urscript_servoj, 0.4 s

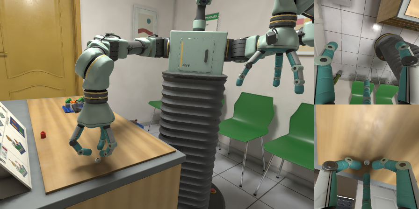R joints 85 23 -101 52 -113 92 51, 645 -227 35, 0 0 -100, -64 77 0, 28, tips 0 -22 132, 19 11 133, -19 11 133. L joints 104 44 -88 103 -120 123 -73, 481 228 249, 0 0 -100, 0 -100 0, 142, tips 0 82 147, 71 -41 147, -71 -41 147. Torso joints 342. Base. Camera 1067 27 298, -95 -21 -23, -22 97 6
servoj([1.4899, 0.3998, -1.7573, 0.9010, -1.9771, 1.6120, 0.8942]) # right
rq_move(205) # right
set_thumb([0.000, -0.022, 0.132]) # right
set_index([0.019, 0.011, 0.133]) # right
set_middle([-0.019, 0.011, 0.133]) # right
servoj([1.8146, 0.7711, -1.5274, 1.7996, -2.1021, 2.1554, -1.2699]) # left
rq_move(0) # left
set_thumb([0.000, 0.082, 0.147]) # left
set_index([0.071, -0.041, 0.147]) # left
set_middle([-0.071, -0.041, 0.147]) # left
set_torso([0.342])
set_base([0.000, 0.000, 0.0000])

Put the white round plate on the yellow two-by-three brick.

servoj([1.4475, 0.3899, -1.7519, 0.8732, -1.9793, 1.5723, 0.8969]) # right
set_thumb([0.000, -0.022, 0.133]) # right
set_middle([-0.018, 0.011, 0.133]) # right
set_base([0.000, 0.000, 0.0002])
